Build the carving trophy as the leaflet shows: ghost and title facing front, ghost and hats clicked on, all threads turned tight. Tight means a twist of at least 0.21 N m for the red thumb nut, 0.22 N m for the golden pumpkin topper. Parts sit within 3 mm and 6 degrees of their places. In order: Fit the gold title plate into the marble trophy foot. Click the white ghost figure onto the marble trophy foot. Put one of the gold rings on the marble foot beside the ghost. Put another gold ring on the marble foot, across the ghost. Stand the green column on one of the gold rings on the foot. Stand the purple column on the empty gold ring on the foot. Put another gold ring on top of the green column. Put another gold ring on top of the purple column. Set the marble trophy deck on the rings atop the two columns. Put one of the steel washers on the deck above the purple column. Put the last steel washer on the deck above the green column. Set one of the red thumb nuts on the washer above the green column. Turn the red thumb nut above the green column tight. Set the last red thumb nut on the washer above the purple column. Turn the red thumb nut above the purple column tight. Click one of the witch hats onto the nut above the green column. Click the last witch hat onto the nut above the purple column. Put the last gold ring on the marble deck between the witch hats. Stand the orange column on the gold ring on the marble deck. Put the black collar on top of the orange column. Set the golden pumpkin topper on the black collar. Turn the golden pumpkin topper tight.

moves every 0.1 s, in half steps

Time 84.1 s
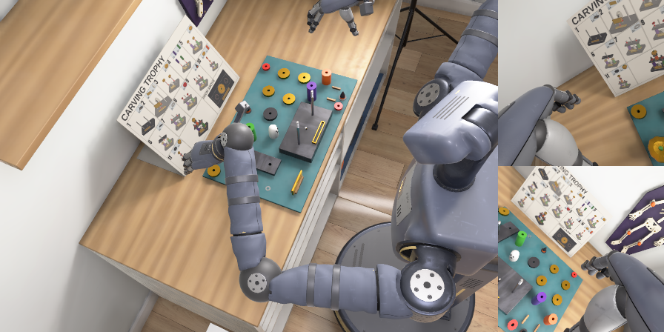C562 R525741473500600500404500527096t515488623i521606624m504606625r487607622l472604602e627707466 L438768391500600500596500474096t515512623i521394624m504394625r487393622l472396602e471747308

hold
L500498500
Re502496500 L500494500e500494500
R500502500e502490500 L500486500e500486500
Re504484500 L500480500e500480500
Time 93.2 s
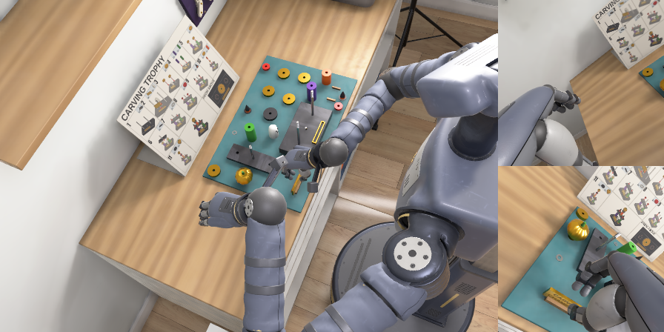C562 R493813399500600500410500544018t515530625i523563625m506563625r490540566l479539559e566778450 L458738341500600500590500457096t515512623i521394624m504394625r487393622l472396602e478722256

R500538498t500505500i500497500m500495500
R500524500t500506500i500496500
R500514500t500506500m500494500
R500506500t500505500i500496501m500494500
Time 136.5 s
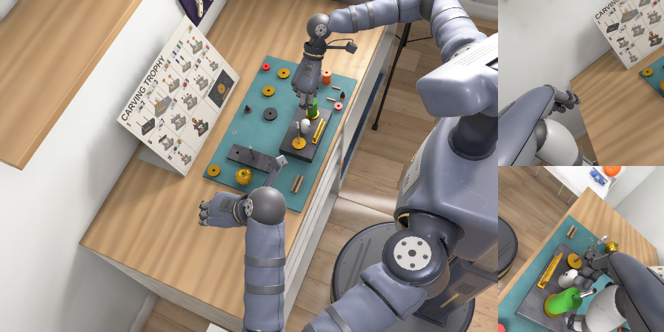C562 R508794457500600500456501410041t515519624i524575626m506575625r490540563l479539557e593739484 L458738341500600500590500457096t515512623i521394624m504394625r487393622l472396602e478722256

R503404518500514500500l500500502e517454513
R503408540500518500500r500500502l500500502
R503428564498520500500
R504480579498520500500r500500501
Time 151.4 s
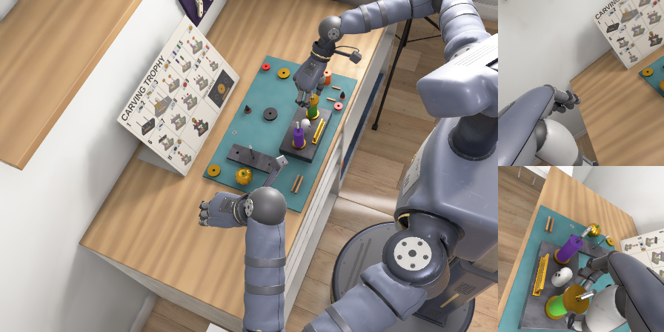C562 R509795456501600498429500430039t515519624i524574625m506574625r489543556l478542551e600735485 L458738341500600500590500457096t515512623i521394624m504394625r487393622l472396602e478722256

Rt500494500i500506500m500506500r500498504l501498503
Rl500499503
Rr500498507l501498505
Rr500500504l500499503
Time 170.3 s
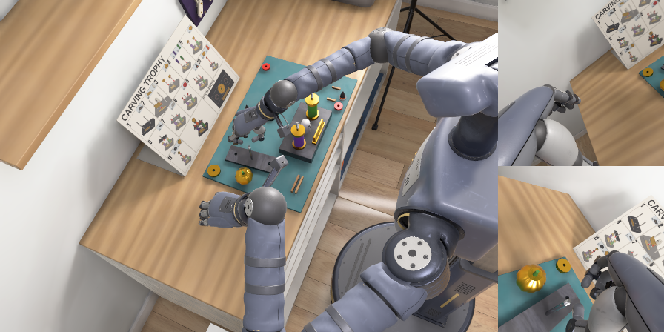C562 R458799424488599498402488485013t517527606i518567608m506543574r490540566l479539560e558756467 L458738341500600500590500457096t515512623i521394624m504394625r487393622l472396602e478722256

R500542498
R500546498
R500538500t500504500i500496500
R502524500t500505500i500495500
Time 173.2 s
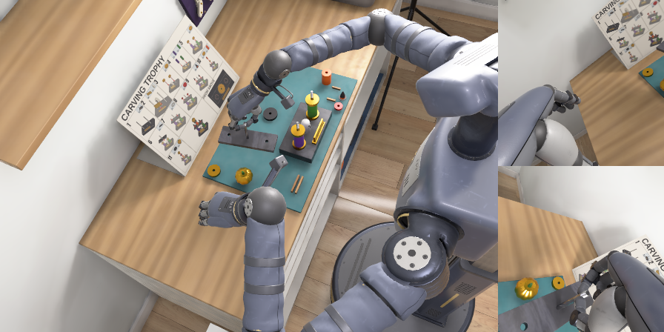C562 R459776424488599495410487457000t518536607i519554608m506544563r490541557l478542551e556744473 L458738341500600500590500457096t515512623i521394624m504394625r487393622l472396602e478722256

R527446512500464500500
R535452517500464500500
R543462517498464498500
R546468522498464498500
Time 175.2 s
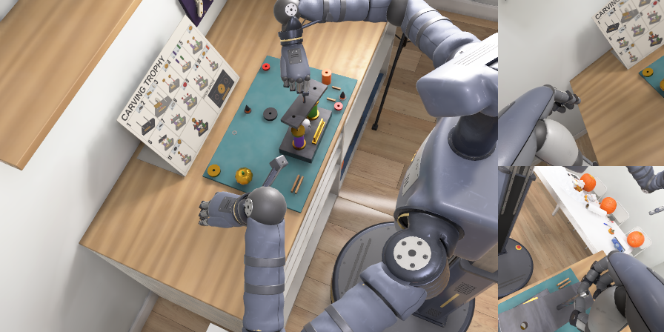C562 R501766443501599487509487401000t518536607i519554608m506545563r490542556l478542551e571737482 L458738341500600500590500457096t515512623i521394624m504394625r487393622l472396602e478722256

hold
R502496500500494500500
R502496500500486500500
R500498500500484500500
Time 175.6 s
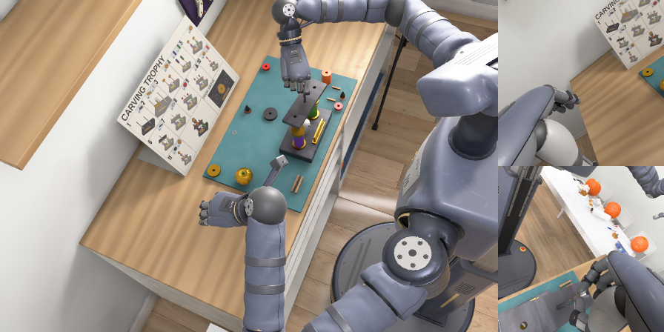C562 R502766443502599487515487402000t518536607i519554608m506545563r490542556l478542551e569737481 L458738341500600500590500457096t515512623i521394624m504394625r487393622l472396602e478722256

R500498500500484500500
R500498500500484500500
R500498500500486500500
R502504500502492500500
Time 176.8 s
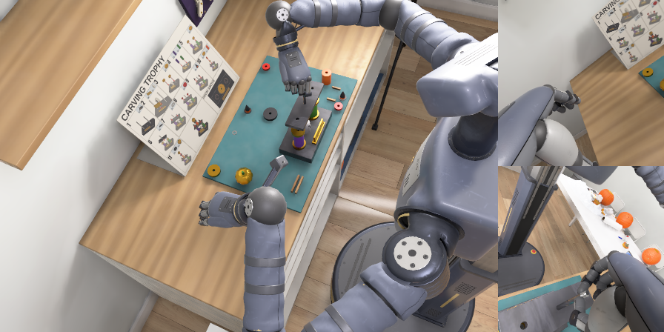C562 R502768443504599488526488404000t518536607i519554608m506545563r490542556l478542551e565738480 L458738341500600500590500457096t515512623i521394624m504394625r487393622l472396602e478722256

R500516498
R500512498
hold
hold
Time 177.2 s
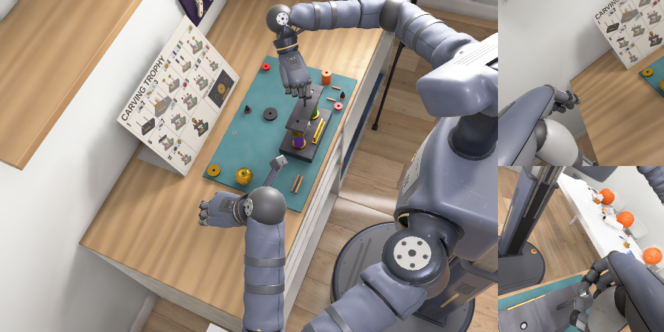C562 R502771443504599488526488404000t518536607i519554608m506545563r490542556l478542551e566739479 L458738341500600500590500457096t515512623i521394624m504394625r487393622l472396602e478722256

hold
hold
R502516498
R502534496
R502538496
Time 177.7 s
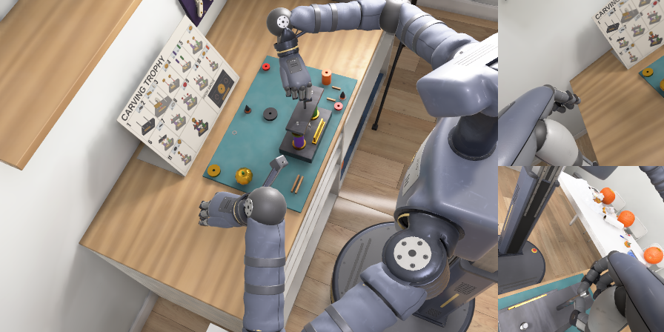C562 R502775442504599488526488404000t518536607i519554609m506545563r490542556l478542551e566741479 L458738341500600500590500457096t515512623i521394624m504394625r487393622l472396602e478722256

R502528498e508504501
R502516498
hold
hold
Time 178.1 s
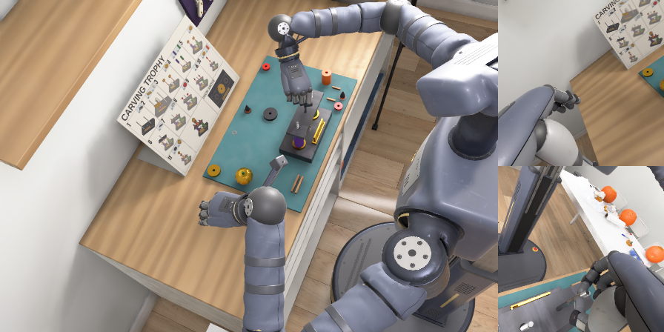C562 R502779442503599488526488404000t518536607i519554609m506545563r490542556l478542551e567741479 L458738341500600500590500457096t515512623i521394624m504394625r487393622l472396602e478722256

hold
R500502500t501506497i501494497
Rt500499500i500499500
Rt500498500i500501500
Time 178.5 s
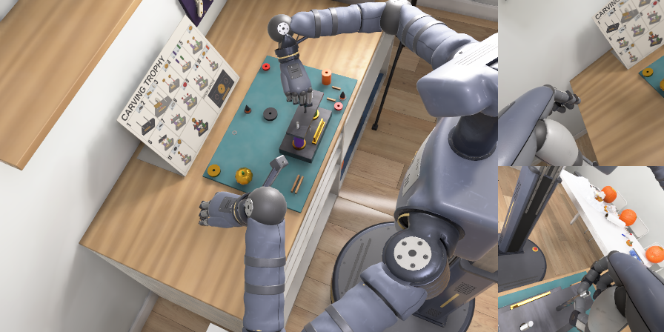C562 R502779442503599488526488404000t518535607i519554609m506545563r490542556l478542551e567741479 L458738341500600500590500457096t515512623i521394624m504394625r487393622l472396602e478722256

Rt500497500i500503500
Rt500496501i499504500
Rt500492500i499510499m500499503r500499502l500499501
Rt500495500m500499507r500500504l500499503
Rt500499499m500498507r500499503l500499503
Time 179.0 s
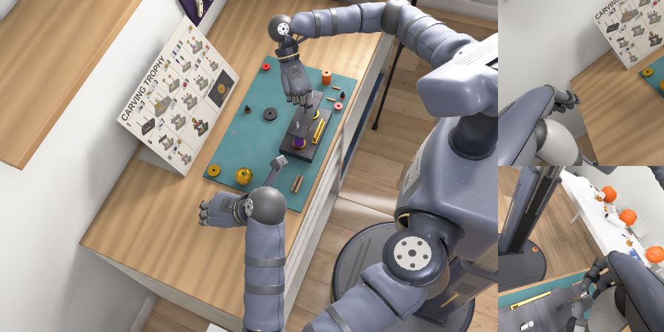C562 R502779442504599488526488404011t518528607i518563608m506544566r490541558l478541552e567742479 L458738341500600500590500457096t515512623i521394624m504394625r487393622l472396602e478722256

R498490498t499499500i499504500m500499507r500499506l501499506
R495468492m500500505
R482458475500498502500r500500504l501499504
R460476443502496502500r500500502l500499502
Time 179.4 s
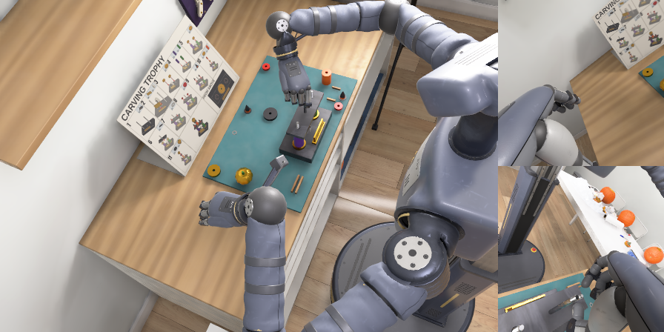C562 R500774440503599488527488404013t517527607i517567608m506543573r490540564l479540558e564740478 L458738341500600500590500457096t515512623i521394624m504394625r487393622l472396602e478722256

R444504419504494500500r500500502
R438526413506492500500l500500501
R438540415506492502500
R444550419504494502500e434514447
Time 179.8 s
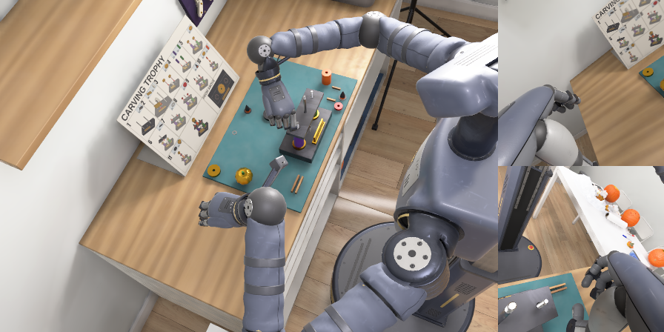C562 R488778422503600492532491406014t517527607i517567608m506544574r490540566l478539559e549743469 L458738341500600500590500457096t515512623i521394624m504394625r487393622l472396602e478722256

R448558424504494502500e440514445
R449564428506494504500
R451570432506494504500
R455578436504494502500
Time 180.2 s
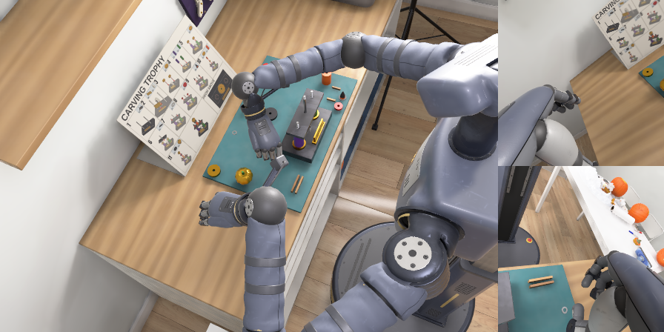C562 R476792407502600496536495407014t517527607i517567608m506544574r490540566l478539560e536747456 L458738341500600500590500457096t515512623i521394624m504394625r487393622l472396602e478722256

R462586445504494502500
R471592458504492504500
R480586470504492504500
R489566483504496502500
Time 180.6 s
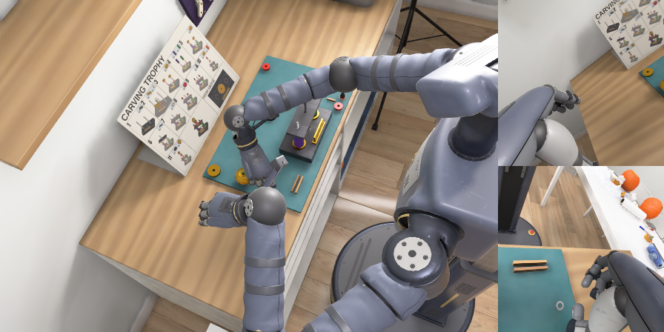C562 R470811397501600498541498409014t517527607i517567608m506544574r490540566l478539560e529752441 L458738341500600500590500457096t515512623i521394624m504394625r487393622l472396602e478722256

R496542494504498502500
R500520500
hold
hold
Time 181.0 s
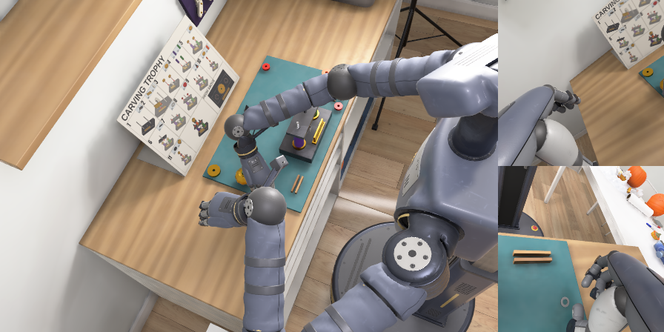C562 R469817396500600500542500409014t517527607i517567608m506544574r490540566l478539560e529754438 L458738341500600500590500457096t515512623i521394624m504394625r487393622l472396602e478722256

R500498500
hold
hold
R500498500
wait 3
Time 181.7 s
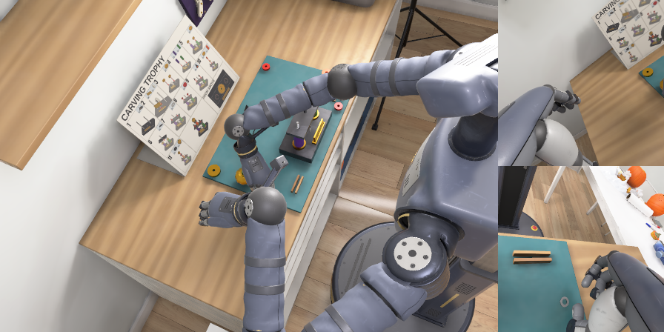C562 R469816396500600500542500409014t517527607i517567608m506544574r490540566l478539560e529754438 L458738341500600500590500457096t515512623i521394624m504394625r487393622l472396602e478722256

R500524498
R498548498
R500554500e492508473
R500544500t501504500i501495500
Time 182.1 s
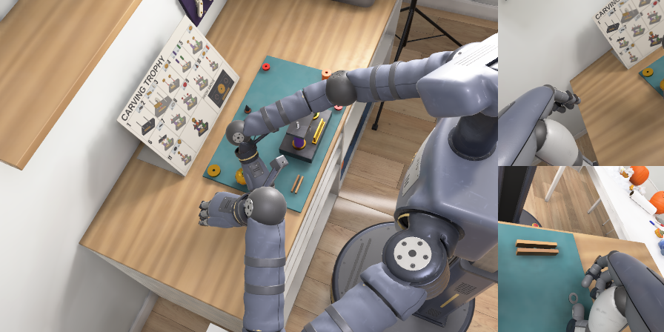C562 R469825396500600500542500409014t517527607i517567608m506544574r490540566l478539560e528755434 L458738341500600500590500457096t515512623i521394624m504394625r487393622l472396602e478722256

R500526500t501505500
R500512500i501495500
R500502502i500495500
Ri500495500
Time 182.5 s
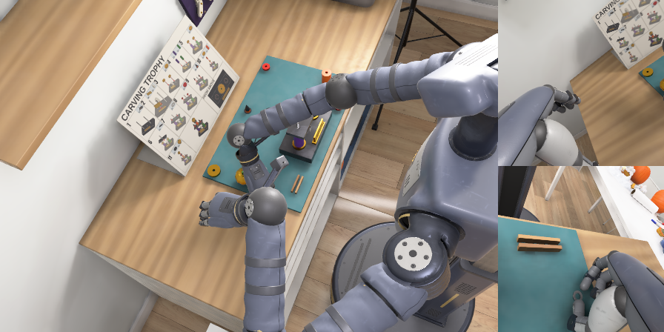C562 R469827396500600500542500409006t518532607i518561608m506544574r490540566l478539560e527756432 L458738341500600500590500457096t515512623i521394624m504394625r487393622l472396602e478722256

Rt499502500i500495500
Rt499503500
Rt499504500
Rt500504500
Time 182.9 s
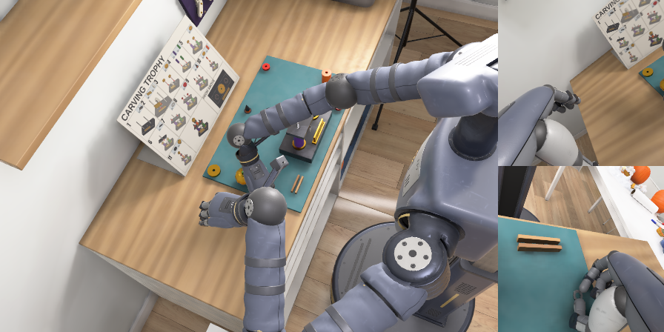C562 R469827396500600500542500409002t517534607i518559608m507544574r490540566l478539560e527756432 L458738341500600500590500457096t515512623i521394624m504394625r487393622l472396602e478722256

Rt501501499i501497499
Rt501502497i501495497m500500497r500500497l501500497
hold
R500502502500498500500t501504498i501495498m500500497r500500497
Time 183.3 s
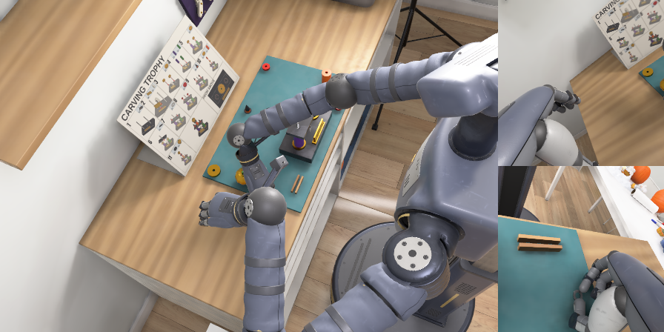C562 R469827396500600500542500409003t518533607i518558608m507544571r490540563l479539557e527756432 L458738341500600500590500457096t515512623i521394624m504394625r487393622l472396602e478722256

Rm500500497r500500497l501500498
R500498500500500500500t500504498m500500497l501500498
R502478502500504500500m500500497r500500497l500500498
R504452504500508500500m500500497r500500497l500500498
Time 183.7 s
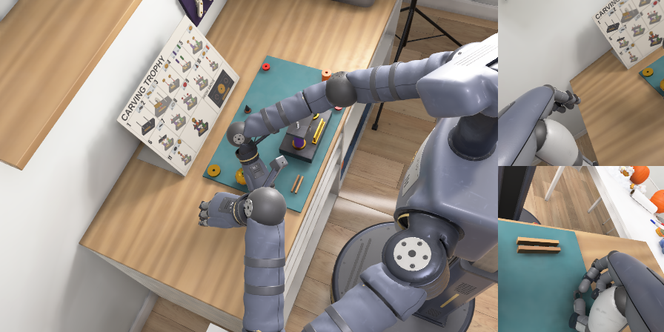C562 R469824396500600500541500409003t517533607i519558608m507544568r490540560l479539555e528756434 L458738341500600500590500457096t515512623i521394624m504394625r487393622l472396602e478722256

R509424513500516500500
R518406521500526500500t500503498i500496498m500501498r500501498l500501499
R529404536500532500500t501502499m500501500r500502500e549480594
R537410547498532500500m500500501
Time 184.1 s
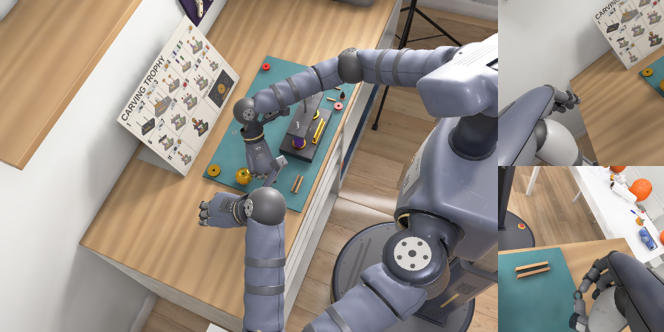C562 R474805402500600501523501403003t517533607i518558608m507545566r490541559l478540553e536753450 L458738341500600500590500457096t515512623i521394624m504394625r487393622l472396602e478722256

R544418556498532500500t501503498
R548426558498532500500
R551434564500532498500t500504498i501495498m500500499r500500499
R553440568500532498500l500501499
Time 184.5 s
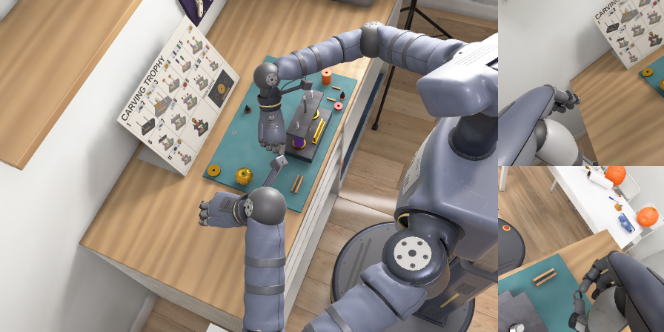C562 R484790415499600500499500400003t518533607i518558609m507544566r490542559l478540553e551749467 L458738341500600500590500457096t515512623i521394624m504394625r487393622l472396602e478722256

R555450570500532498500m500501498
R555460568498532498500i501495497r500501499
R544482556498526500500e573478540
R529502536500520500500e552486524
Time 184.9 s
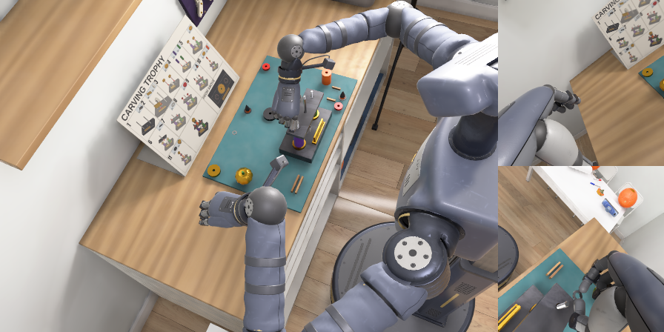C562 R494783428499600500478499403003t517533607i518558608m507545565r490542558l478541553e569744478 L458738341500600500590500457096t515512623i521394624m504394625r487393622l472396602e478722256

R513506517
R502502504500504498500t500502499i500497498m500499501
R500502500m500499502r500499501l501499501
Ri501497498r500499502l501499502
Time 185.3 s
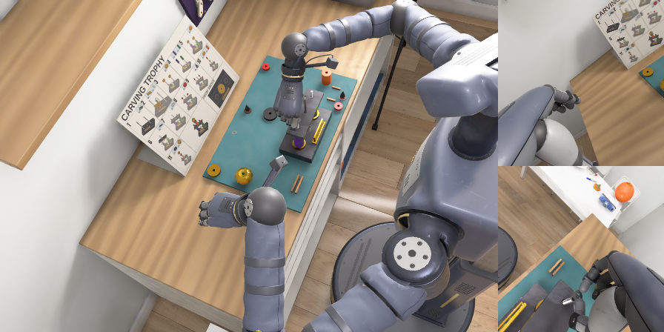C562 R495784430500600500474500403003t517533607i518558608m507544566r490542558l479541553e572744479 L458738341500600500590500457096t515512623i521394624m504394625r487393622l472396602e478722256

Rm500500502
hold
hold
hold
R500500500
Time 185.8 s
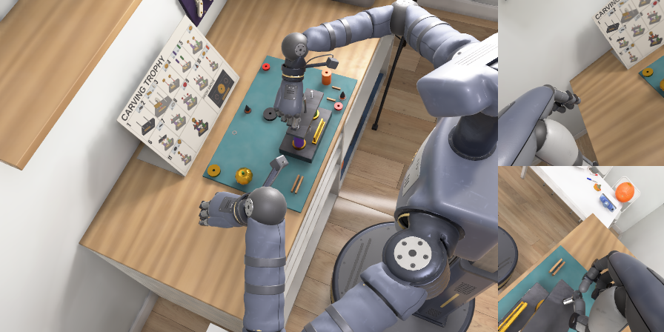C562 R495784430500600500474500403003t517533607i519558608m507544567r490542560l479540554e572744479 L458738341500600500590500457096t515512623i521394624m504394625r487393622l472396602e478722256

hold
hold
R498510502
R496518502
R498514500
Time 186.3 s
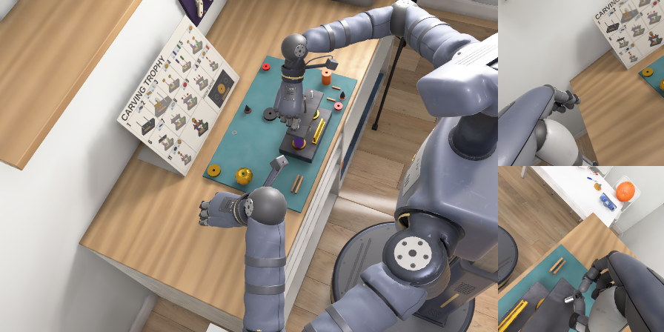C562 R495786430500600500474500403003t517533607i519558608m507544567r490542560l479540554e572745479 L458738341500600500590500457096t515512623i521394624m504394625r487393622l472396602e478722256

hold
hold
hold
R498498500
R496500500
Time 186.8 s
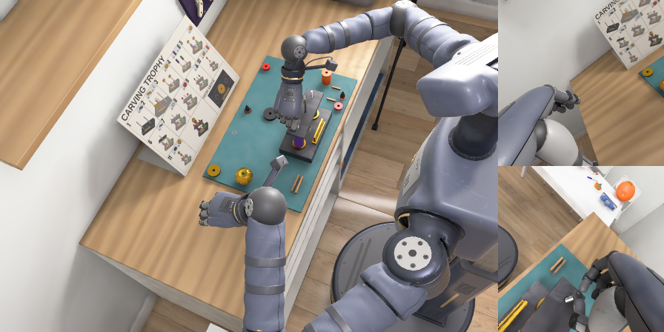C562 R495786430500600500474500403003t517533607i519558608m507544567r490542560l479540554e572745479 L458738341500600500590500457096t515512623i521394624m504394625r487393622l472396602e478722256

R498506500
R500512500
hold
hold
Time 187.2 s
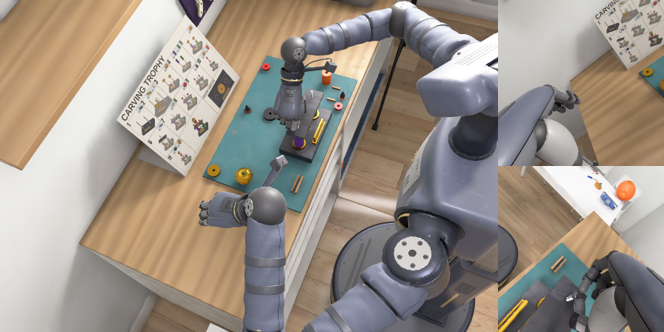C562 R494788430500600500474500403003t517533607i519558608m507544567r490542560l479540554e572745479 L458738341500600500590500457096t515512623i521394624m504394625r487393622l472396602e478722256

hold
R500514500
R500528500
R502530500
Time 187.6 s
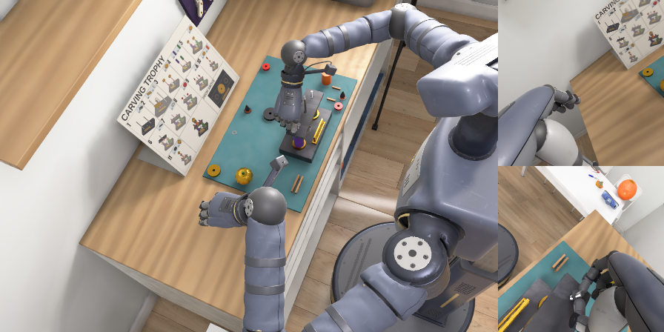C562 R495792430500600500475500403003t517533607i519558608m507544567r490542560l479540554e572747478 L458738341500600500590500457096t515512623i521394624m504394625r487393622l472396602e478722256

R500524500
hold
R502504500
R502500500
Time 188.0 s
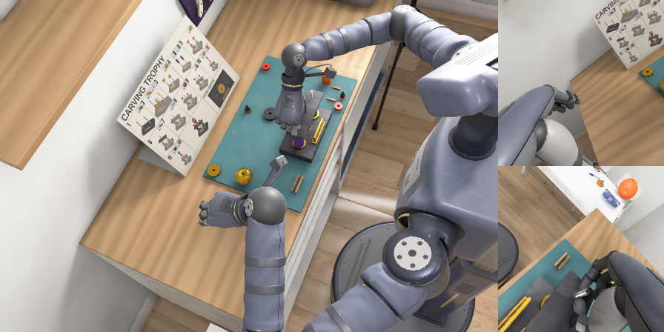C562 R495794430500600500474500403003t517533607i519558608m507544567r490542560l479540554e572748478 L458738341500600500590500457096t515512623i521394624m504394625r487393622l472396602e478722256

hold
Rt501502499i500498499
Rt500501500i500499500
R500502500t500499500i500501500
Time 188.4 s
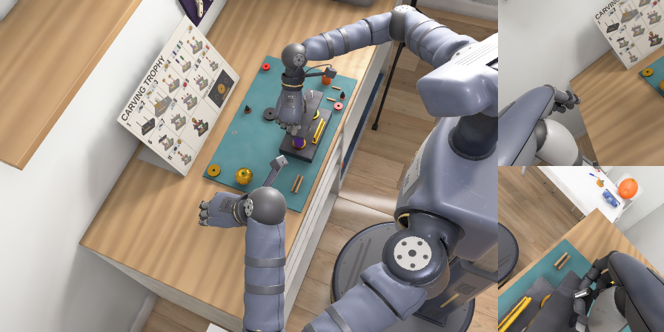C562 R495794430500600500474500403003t517533607i519558608m507544567r490542560l479540554e572748478 L458738341500600500590500457096t515512623i521394624m504394625r487393622l472396602e478722256

Rt500497500i500502500
Rt500496500i500504500
Rt500495500i500505500
Rt500496501i499508500m500500503r500500502l500500502
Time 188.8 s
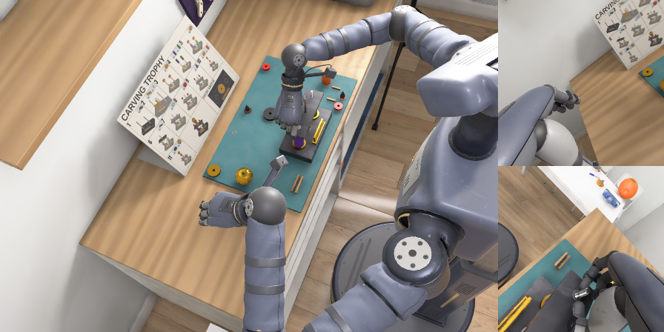C562 R494794430500600500474500403009t517529607i519562608m507544568r490542560l479540554e572748478 L458738341500600500590500457096t515512623i521394624m504394625r487393622l472396602e478722256

Rt500497500i499507500m500499505r500498503l500500503
R496490502500502500500t500498500m500500505r500498503
R485472507500506500500i499501500m500500504r500499503
R461468515500518502500t500501500i500499500l500500502
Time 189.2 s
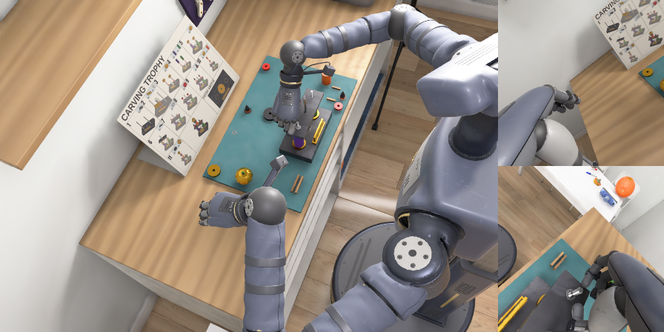C562 R492791431500600500471500404014t517526607i517567608m507544573r490540564l479540557e571747478 L458738341500600500590500457096t515512623i521394624m504394625r487393622l472396602e478722256

R430486527500534502500i500498500r500500502
R407508537500544500500r500500502
R399520540500548500500l500499501
R401530539502548500500e450502476
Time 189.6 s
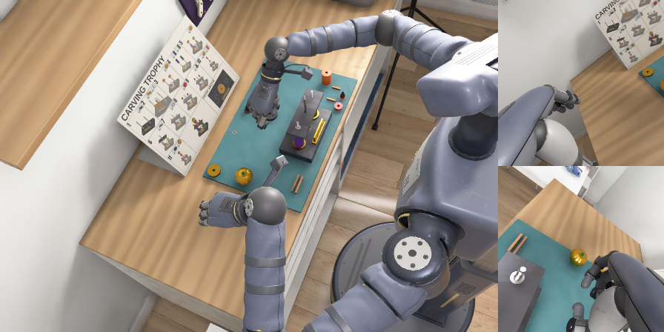C562 R473793439501600499442500418012t517528607i518566608m507544574r490540566l478540559e563747474 L458738341500600500590500457096t515512623i521394624m504394625r487393622l472396602e478722256

R403536537502550500500e452502474
R405542537502550502500
R409550537502548502500
R415558534502548502500
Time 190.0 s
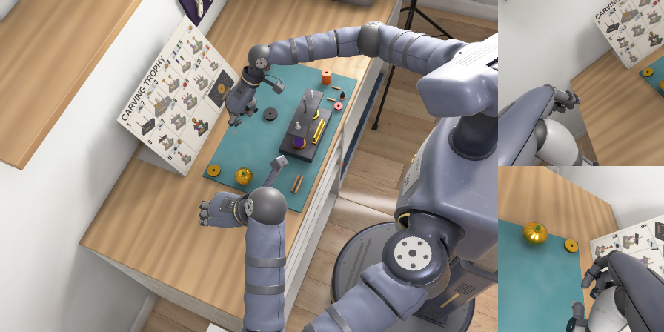C562 R453802447501600500417501444012t517528607i518566608m507544574r490540566l478539559e551749467 L458738341500600500590500457096t515512623i521394624m504394625r487393622l472396602e478722256

R423566530502550502500
R442568522502546502500t500499500i500502500
R467556514502538502500
R487538507502526502500
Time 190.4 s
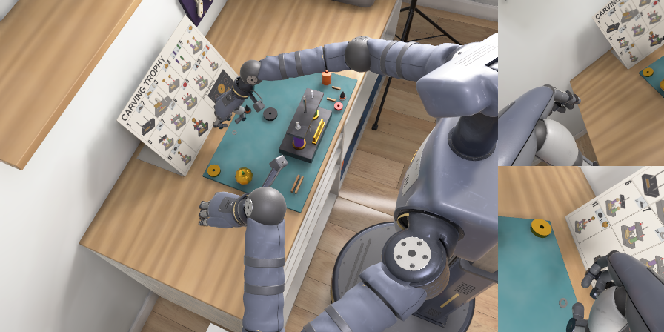C562 R443815451501600500404501471013t517527607i518567608m507544574r490540566l478539559e543752459 L458738341500600500590500457096t515512623i521394624m504394625r487393622l472396602e478722256

R498518502
hold
hold
hold
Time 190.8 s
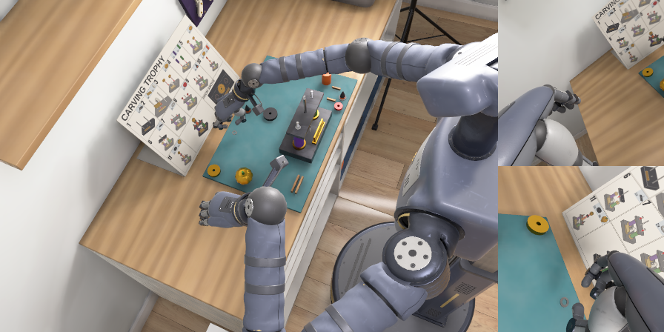C562 R443816451500600500404500474013t517527607i518567608m507544574r490540566l478539559e543753458 L458738341500600500590500457096t515512623i521394624m504394625r487393622l472396602e478722256

R500526502
R500550502
R500556500
R500544500t500504500i500496500
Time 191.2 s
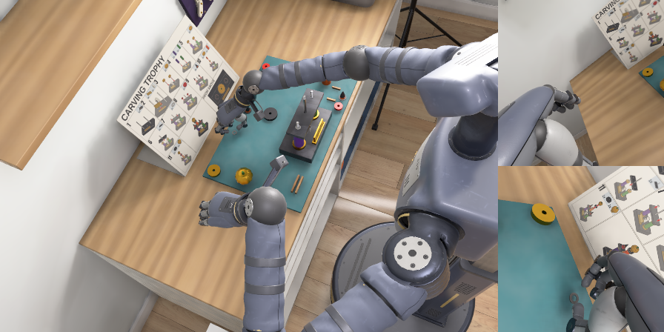C562 R443826451500600500404500473013t517527607i518567608m507544574r490540566l478539559e542756454 L458738341500600500590500457096t515512623i521394624m504394625r487393622l472396602e478722256

R500526500t500505500i501490500
R500508500i500493500
Ri500495500
Ri500497500
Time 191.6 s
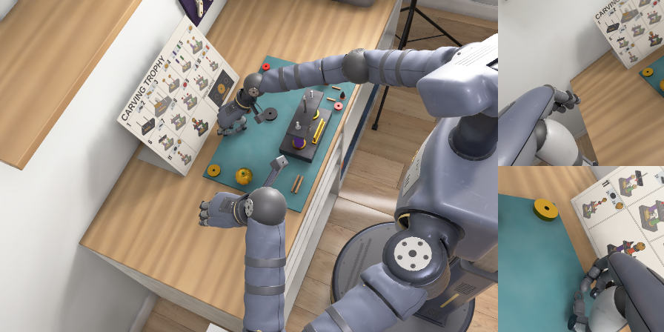C562 R443827451500600500404500473005t517532607i518560608m507544574r490540566l478539559e541757452 L458738341500600500590500457096t515512623i521394624m504394625r487393622l472396602e478722256

Rt500501500
Rt500503500
Rt500504500
Rt500501499i500498499
